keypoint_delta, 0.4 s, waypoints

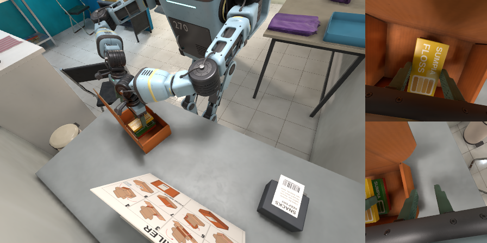R -393 580 610, -26 94 -23, -69 -1 72, 34. L -277 617 482, -6 100 -7, -67 1 74, 57. Base. Camera 700, -9 80 59, 99 11 0

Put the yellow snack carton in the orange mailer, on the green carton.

R500500500 L499532499502501497496501503 B500500500
